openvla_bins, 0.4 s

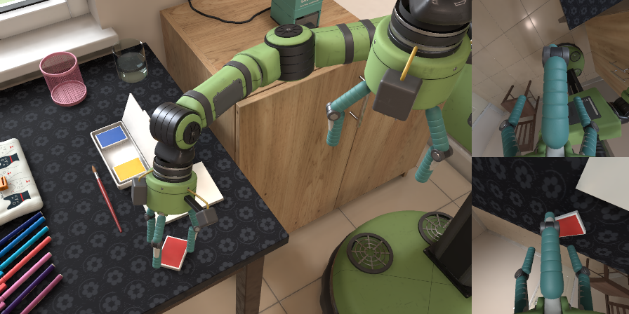R -122 160 834, -12 91 39, 23 -36 90, 72. L 166 -16 535, 0 63 77, -50 -67 55, 102. Camera 792, 0 -63 -77

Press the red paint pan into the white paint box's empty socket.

130 139 136 128 129 129 181 128 128 128 128 128 128 255
